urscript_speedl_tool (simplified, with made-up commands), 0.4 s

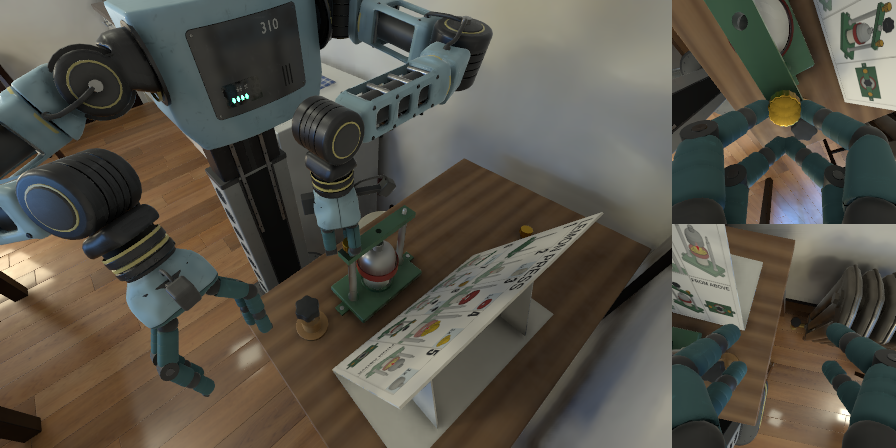R -156 360 144, 39 86 -31, -62 0 -78, 69, tips 19 -43 131, 19 42 131, -19 43 131, -19 -42 131. L -25 416 339, 0 100 0, 19 0 -98, 19, tips 19 18 130, 19 -17 130, -19 -3 131, -19 6 131. Base. Camera 620, -5 73 68, 100 7 0

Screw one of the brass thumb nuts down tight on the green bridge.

right: speedl(in_tool([0.000, 0.000, 0.000, 0.00, 0.00, 0.00]), a=5)
right: rq_move(97)
right: set_thumb([0.000, 0.000, 0.000])
right: set_index([0.000, 0.000, 0.000])
right: set_middle([0.000, 0.000, 0.000])
right: set_ring([0.000, 0.000, 0.000])
left: speedl(in_tool([0.006, -0.024, 0.000, -0.01, 0.00, 1.34]), a=5)
left: rq_move(246)
left: set_thumb([0.000, 0.000, 0.000])
left: set_index([0.000, 0.000, 0.000])
left: set_middle([0.000, 0.000, 0.000])
left: set_ring([0.000, 0.000, 0.000])
set_base([0.000, 0.000, 0.000])
